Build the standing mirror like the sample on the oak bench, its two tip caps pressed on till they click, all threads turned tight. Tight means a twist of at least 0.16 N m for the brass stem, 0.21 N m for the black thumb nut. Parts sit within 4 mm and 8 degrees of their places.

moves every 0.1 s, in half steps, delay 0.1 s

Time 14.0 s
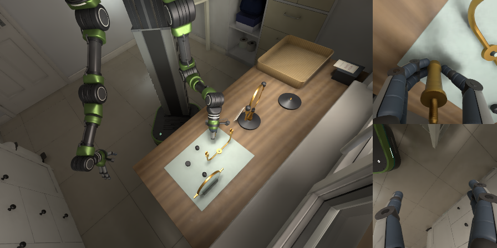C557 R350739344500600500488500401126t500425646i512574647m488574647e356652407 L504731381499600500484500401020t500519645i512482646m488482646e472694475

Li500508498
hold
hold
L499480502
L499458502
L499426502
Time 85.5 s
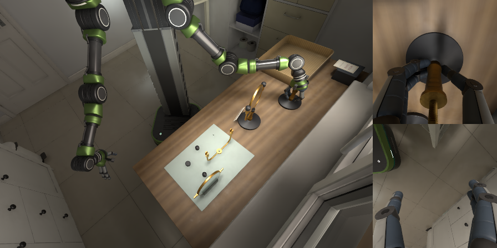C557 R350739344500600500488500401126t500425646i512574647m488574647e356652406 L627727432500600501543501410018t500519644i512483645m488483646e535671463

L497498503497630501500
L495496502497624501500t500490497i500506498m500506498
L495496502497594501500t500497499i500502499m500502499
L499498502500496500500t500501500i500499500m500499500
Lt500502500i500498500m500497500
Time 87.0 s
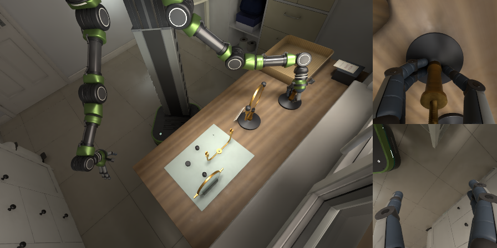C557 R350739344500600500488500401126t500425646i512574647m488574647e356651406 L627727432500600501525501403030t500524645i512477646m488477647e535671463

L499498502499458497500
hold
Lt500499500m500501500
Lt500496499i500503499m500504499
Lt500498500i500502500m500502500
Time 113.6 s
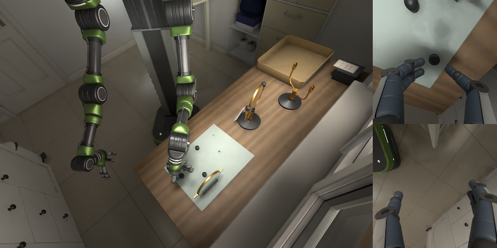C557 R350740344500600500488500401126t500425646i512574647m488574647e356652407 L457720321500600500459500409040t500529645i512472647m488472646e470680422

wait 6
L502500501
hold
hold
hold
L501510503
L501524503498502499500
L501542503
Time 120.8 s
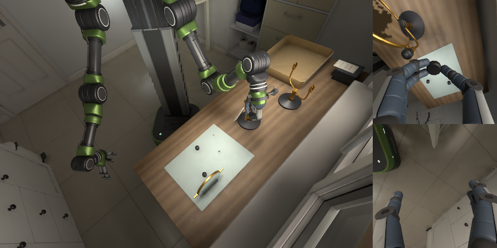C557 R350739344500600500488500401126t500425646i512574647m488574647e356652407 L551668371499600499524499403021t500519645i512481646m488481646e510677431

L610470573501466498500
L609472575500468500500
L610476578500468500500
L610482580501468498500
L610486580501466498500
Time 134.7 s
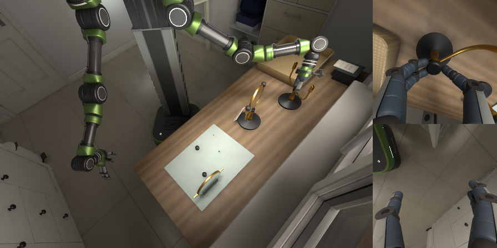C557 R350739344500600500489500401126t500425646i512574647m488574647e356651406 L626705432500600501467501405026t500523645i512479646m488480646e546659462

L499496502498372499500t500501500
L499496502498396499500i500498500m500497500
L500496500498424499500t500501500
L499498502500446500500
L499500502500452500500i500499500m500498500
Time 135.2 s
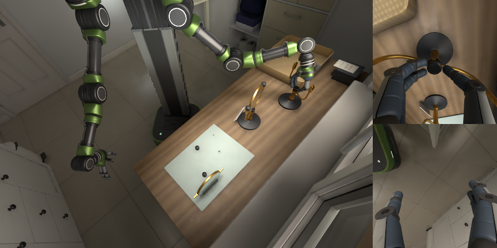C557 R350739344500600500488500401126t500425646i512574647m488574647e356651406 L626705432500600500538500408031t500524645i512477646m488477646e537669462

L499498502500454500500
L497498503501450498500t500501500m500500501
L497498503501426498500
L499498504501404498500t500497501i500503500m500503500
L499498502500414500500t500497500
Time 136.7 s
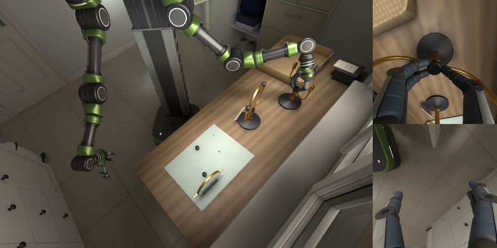C557 R350739344500600500488500401126t500425646i512574647m488574647e356652406 L626705432500600502500502400021t500520644i512481646m488483646e540666462

L495496502497626501500t500490497i500507498m500506498
L495496502497594501500t500497499i500502499m500502499
Lt500501500i500499500m500499500
L497496501499480502500t500502500i500498500m500498500
L499498502500422500500t500503500i500498500m500498500
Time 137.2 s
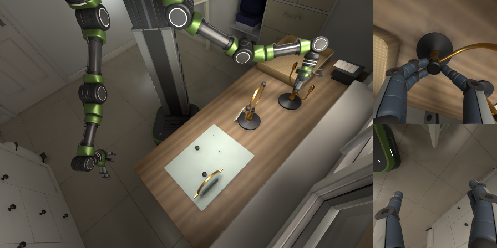C557 R350739344500600500489500401126t500425646i512574647m488574647e356651406 L626705432500600501454501411024t500522644i512479646m488480646e548656461

L499498502500382500500
L499498502498372499500
L500496500498394499500i500498500m500497500
L500498500498424499500
L500498500499446497500t500501500
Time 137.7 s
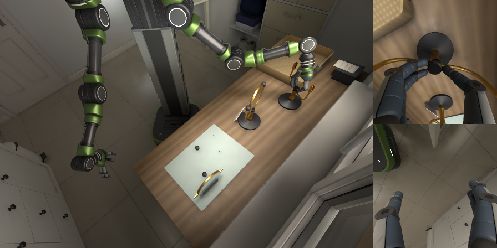C557 R350739344500600500488500401126t500425646i512574647m488574647e356651406 L626705432499600500531500405029t500524644i512477646m488478646e538668462

L497498501501454498500t500501501
L499496504501456498500t500502501m500499501
L497498503500450500500
L499498504500426500500
L499498502500404500500t500497500i500502501m500503500
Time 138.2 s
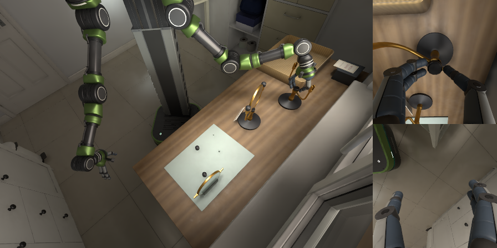C557 R350739344500600500488500401126t500425646i512574647m488574647e356651406 L626705433500600500565501424032t500525645i512476646m488476647e533672461

L499498502500414500500t500496499i500502500m500504499
L499498502501444498500t500497500i500502500m500504500
L497498501501480498500t500499500m500501500
L497498501500510500500t500495499i500504499m500503499
L497498501500552500500t500490497i500508498m500507498
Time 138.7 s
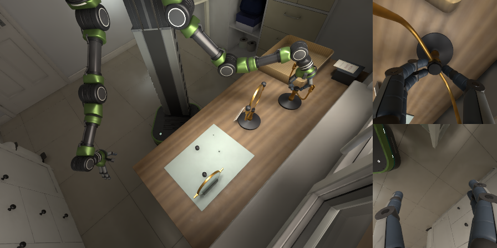C557 R350739344500600500488500401126t500425646i512574647m488574647e356652406 L626705432500600500589500453026t500522645i512479646m488480646e530674459

L497498503500592500500t500486495i500510497m500510497
L497498503500618500500i500509497
L497496503498630499500t500486495i500510497m500509497
L497496503497632501500
L497496501497632501500
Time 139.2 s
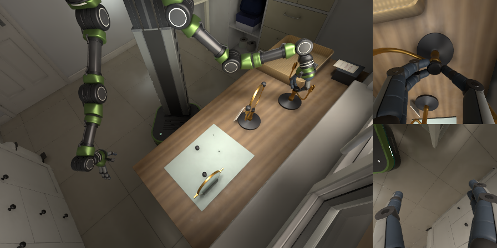C557 R350739344500600500488500401126t500425646i512574647m488574647e356652406 L626705432500600501529501404021t500520644i512482646m488483646e538668462

L497496501497632501500
L496496501497626501500t500490497i500507498m500506498
L496496501497594501500t500497499i500503499m500502499
Lt500501500i500499500m500499500
L497496501500480500500t500502500i500498500m500498500
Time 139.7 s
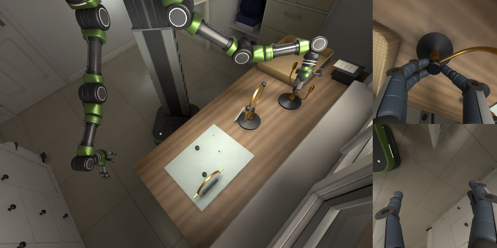C557 R350739344500600500489500401126t500425646i512574647m488574647e356651406 L626705432500600500452500412023t500521645i512480646m488482646e549656461

L499496502500422500500t500503500i500498500m500498500
L499498502500382500500
L499498502498368499500m500498500
L499498502498364499500i500498500m500497500
L497498501499364497500t500501500m500497500
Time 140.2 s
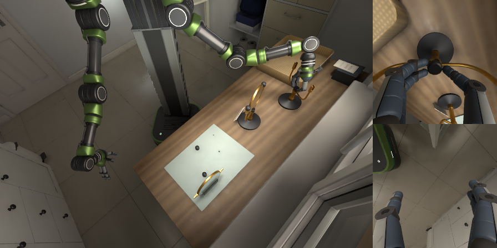C557 R350739344500600500488500401126t500425646i512574647m488574647e356651406 L626705433499600501526501403028t500524645i512478646m488479646e539668462

L497498501501366498500t500501501
L499498502501372498500t500502501m500499501
L500496500499404497500t500497500i500502500m500502500
L500496500499442497500t500498500i500501500m500501500
L497498501498474499500t500494498i500503499m500504499
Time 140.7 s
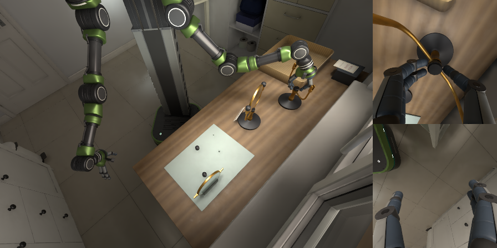C557 R350739344500600500488500401126t500425646i512574647m488574647e356651406 L626705432500600500588500453028t500523645i512478646m488478646e530674459

Lt500500501i500499500m500499500
L497498501500498500500t500501501i500500501m500500501
Lm500499501
hold
Lt500496500i500504500m500504500
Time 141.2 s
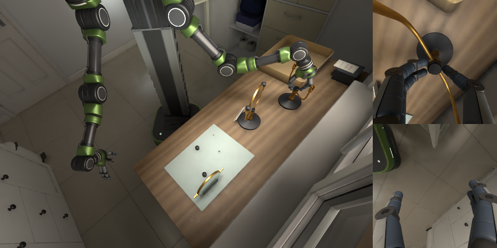C557 R350739344500600500488500401126t500425646i512574647m488574647e356652406 L626705432500600500590500457029t500524646i512478647m488478647e530674459

L499498504500506500500t500496499i500502499m500503499
L499498504500520500500t500491497i500505498m500506498
L499498504500554500500t500487495i500508497m500508497
L497496503500592500500
L497496503500618500500t500486494i500510497m500508497
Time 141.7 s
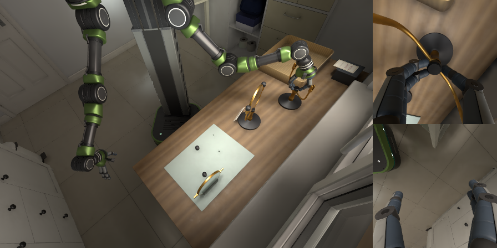C557 R350739344500600500488500401126t500425646i512574647m488574647e356652406 L626705432500600501576501435021t500520645i512481646m488482646e532673461

L495496502498628499500t500486495
L497496503497630501500
L497494503497632501500t500487495
L497494503497632501500
L495494502497626501500t500490497i500507498m500506498
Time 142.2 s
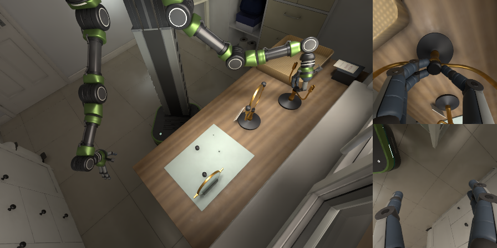C557 R350739344500600500488500401126t500425646i512574647m488574647e356652406 L626705432500600501490501400021t500520645i512481646m488482645e543663462

L495494502497596501500t500497499i500502499m500502499
Lt500501500i500499500m500499500
L497496501500482500500t500502500i500498500m500498500
L499496502500420500500t500503500i500498500m500497500
L499498502500382500500
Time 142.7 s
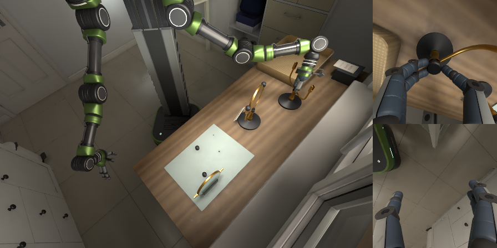C557 R350739344500600500489500401126t500425646i512574647m488574647e356652406 L626705433500600501467501406026t500522645i512479646m488480646e547659462

L499498502498368499500
L499498502498366499500
L497498501498364499500t500499500m500501500
L497498501498364499500t500500501i500499500m500499500
L499498502501372498500t500501500m500498501
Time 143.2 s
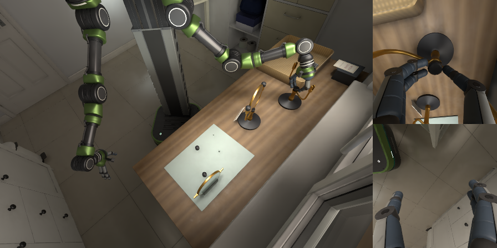C557 R350739344500600500488500401126t500425646i512574647m488574647e356651406 L626705433499600500562501422028t500524645i512478646m488479646e534672462

L500496500501404498500t500497499i500502500m500501500
L500496500501442498500t500492497i500506499m500505499
L497498501498480499500t500487496i500510498m500509498
L497498503500510500500t500487496i500509498m500509498
L497498503500552500500t500487496i500509497m500508498
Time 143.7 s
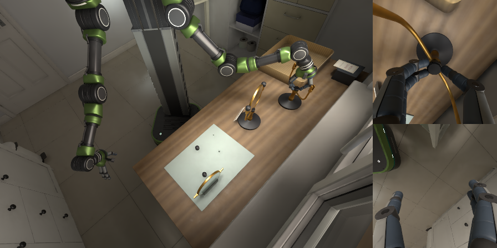C557 R350739344500600500489500401126t500425646i512574647m488574647e356652406 L627705432500600500589500454021t500520644i512481646m488482645e530674459

L497498503500592500500i500509497m500508498
L495498502500618500500
L495498502498630499500
L495498502498632499500
L497498503497634501500
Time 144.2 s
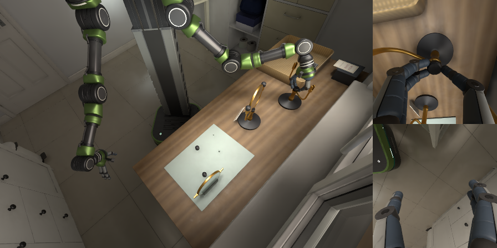C557 R350739344500600500488500401126t500425646i512574647m488574647e356652406 L626705432500600501529501404021t500520644i512482645m488483645e538669462

L497498503497634501500
L496496501497628501500t500490497i500507498m500505498
L496496501497596501500t500497499i500502499m500502499
Lt500501500i500499500m500499500
L497498501499482502500t500502500i500498500m500498500
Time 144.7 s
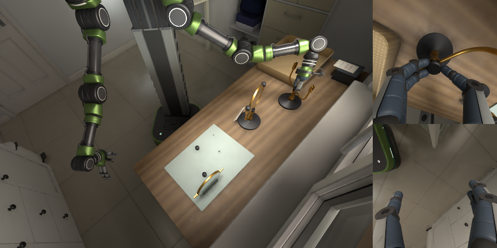C557 R350739344500600500489500401126t500425646i512574647m488574647e356651406 L626705432500600500452500412024t500521644i512480646m488481646e549656461

L499498502500422500500t500503500i500498500m500498500
L499498504500382500500t500502500
L497496501498368499500
L497496501498366499500
L498498499498364499500t500499500i500501500
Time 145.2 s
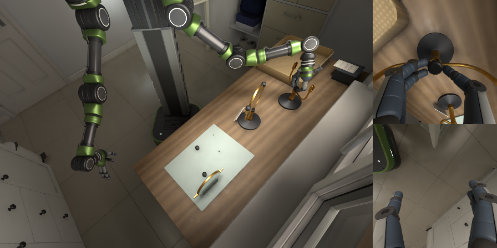C557 R350739344500600500488500401126t500425646i512574647m488574647e356651406 L626705433500600501526501403028t500524644i512478646m488480646e538668462

L499498502500364500500i500499500m500498500
L499498502501372498500t500502501i500498501m500498501
L499496502499404497500t500498500i500501500m500501500
L499496502499442497500t500494498i500505499m500506499
L499498502501480498500t500488496i500510497m500510497
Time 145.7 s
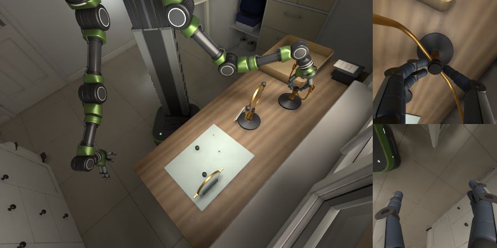C557 R350739344500600500488500401126t500425646i512574647m488574647e356652406 L626705433500600500588500453026t500523644i512479646m488480646e530674460

L497498501500510500500t500488496i500510497m500510497
L497498501500552500500t500488497i500509498m500509498
L497498503500592500500
L497498503500618500500t500488496
L497498501500628500500
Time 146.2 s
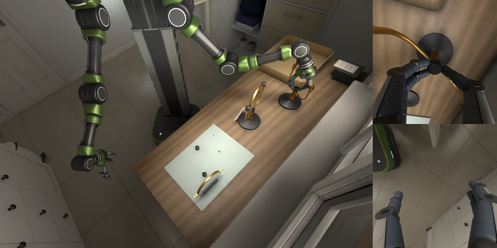C557 R350739344500600500488500401126t500425646i512574647m488574647e356652406 L626705433500600501563501422021t500521644i512482646m488483646e533672461

L497498501497632501500
L496498501497632501500
L495498502497632501500
L496498501497624501500t500491497i500506498m500506498
L496498501497594501500t500497499i500502499m500502499
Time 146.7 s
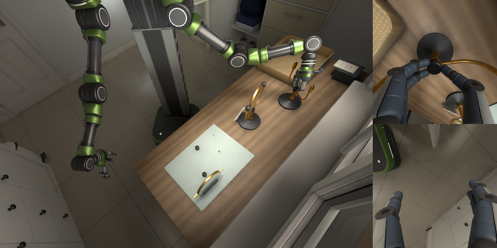C557 R350739344500600500488500401126t500425646i512574647m488574647e356651406 L626705433501600501471501404021t500520644i512482646m488483646e546660462

Lt500501500i500499500m500499500
L497498501500480500500t500502500i500498500m500498500
L499498502500422500500t500503500i500498500m500498500
L499498502500382500500i500499500
L499496502498372499500t500501500i500498500m500498500
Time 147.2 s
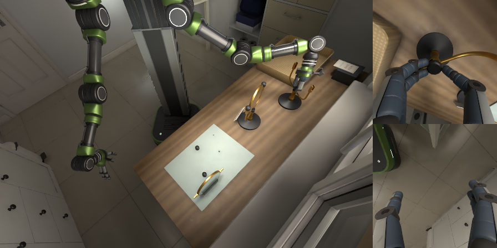C557 R350739344500600500488500401126t500425646i512574647m488574647e356651406 L626705433500600501486501401027t500523644i512479646m488480646e544662462

L499496502498394499500i500498500m500497500
L497496501498424499500t500501501i500498500m500497500
L499498502500446500500i500498500
L499498502501454498500t500501501
L499498502501456498500m500499501
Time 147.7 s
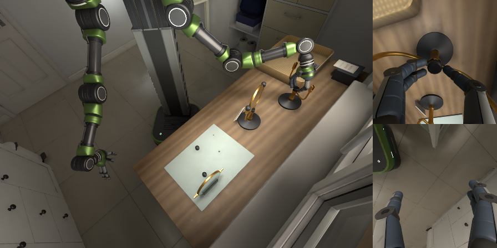C557 R350739344500600500488500401126t500425646i512574647m488574647e356651406 L626705432500600500545500410031t500525645i512476646m488477646e536670462

L497498501501450498500t500501500
L497498503500426500500
L499498502500404500500t500498500i500502500m500502500
L499498502500414500500t500496499m500503499
L500496500501442498500t500498501m500502500
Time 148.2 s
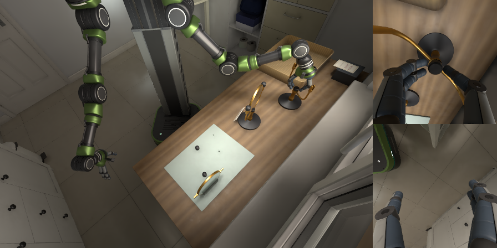C557 R350739344500600500488500401126t500425646i512574647m488574647e356651406 L626705432500600500587500451028t500523645i512477646m488478646e531674460

L499498502t500496499i500503500m500504499
Lt500491497i500507498m500508498
Lt500501500i500500501m500499500
L497498503500500500500i500498501m500497501
Lt500503501m500496501
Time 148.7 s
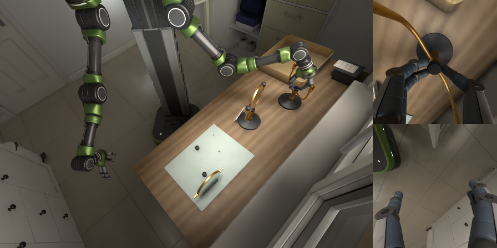C557 R350739344500600500488500401126t500425646i512574647m488574647e356652406 L627705433500600501590500457026t500523645i512479647m488479646e530674459

Li500503500m500502501
L497498501498506499500t500497499i500503499m500503499
L497498501498520499500t500491497i500507498m500507498
L497498503497554501500t500485495i500510496m500510496
L497498503499592502500t500486495i500510497m500509497
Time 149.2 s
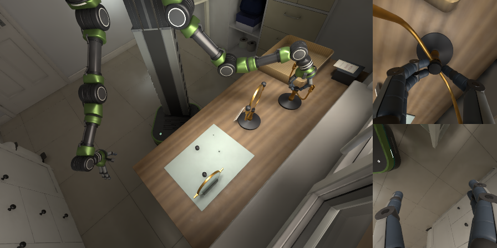C557 R350739344500600500489500401126t500425646i512574647m488574647e356652406 L626705432500600500585500447022t500521644i512482646m488483645e531674460

L497496503500618500500i500510497
L496496501498628499500
L495496502498630499500
L496496501497632501500
L496496501497632501500t500487496
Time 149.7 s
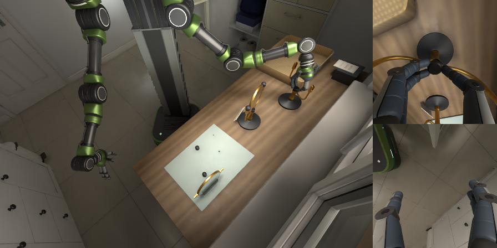C557 R350739344500600500488500401126t500425646i512574647m488574647e356652406 L626705433500600501500501400021t500521644i512482646m488483645e540666463

L496496501497624501500t500490497i500507498m500505499
L496494501497590501500t500497499i500503499m500502499
L496494501499550502500t500501500i500501500m500500499
L496496501499520502500i500501500m500501500
L495496502500508500500
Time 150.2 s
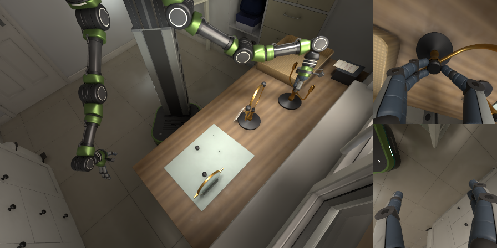C557 R350739344500600500489500401126t500425646i512574647m488574647e356651406 L626705432499600500451500413024t500522644i512480647m488481646e549655461

L497496501500506500500m500502500
Lt500503500i500500499m500499499
L499498502500488500500m500498499
L497498501500472500500t500502500
L499498502500460500500t500499500i500501499
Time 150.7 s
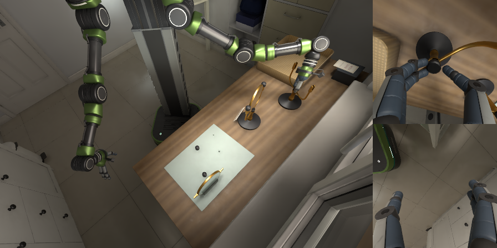C557 R350739344500600500488500401126t500425646i512574647m488574647e356651406 L626705432499600500457500410028t500524644i512478646m488480645e549656461

L499498502500456500500
L499498502498454499500i500501499
L499498502499450497500
L499498502501426498500
L499498504500396500500
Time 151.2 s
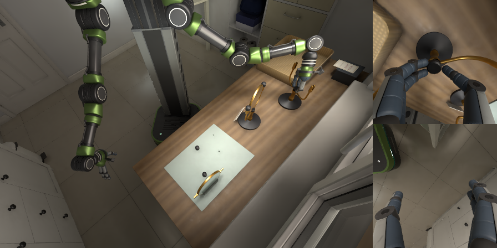C557 R350739344500600500488500401126t500425646i512574647m488574647e356651406 L626705432500600500490500400026t500523644i512479645m488480645e543663462

L497498503500374500500
L497498501500366500500t500499500m500501500
L499498502501366498500i500500501
L501498503499372497500t500502501m500499502
L499496502499404497500t500498500m500499501
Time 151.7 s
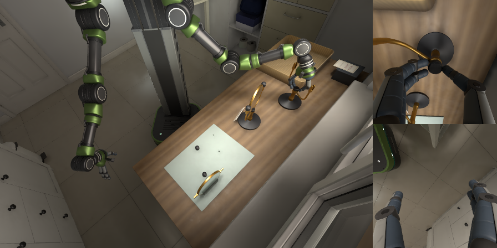C557 R350739344500600500488500401126t500425646i512574647m488574647e356651406 L626705433499600500581500442028t500524645i512479646m488479646e532673461

L499496502499442497500t500493498i500504499m500503499
L497498501500480500500t500487496i500508497m500508497
L497498501500510500500t500486495i500509497m500509497
L497498503500552500500t500487496i500509498m500508498
L495498502500592500500
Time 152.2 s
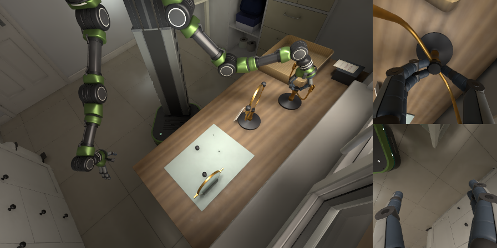C557 R350739344500600500489500401126t500425646i512574647m488574647e356652406 L626705432500600500585500448021t500520644i512482645m488483645e531674460

L495496502500620500500
L495498502500630500500
L495498502497634501500t500487495
L495496502497634501500
L495496502497634501500
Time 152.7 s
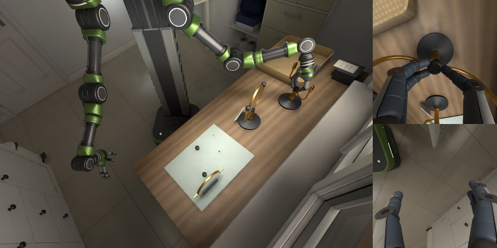C557 R350739344500600500488500401126t500425646i512574647m488574647e356652406 L626705433500600501511501401021t500521644i512482646m488483645e540666462

L496496501497628501500t500490497i500506498m500505499
L496496501497596501500t500497499i500502499m500502499
Lt500501500i500499500m500499500
L496498501499482502500t500503500i500499500m500498500
L497496501499428502500t500503500i500498500m500498500
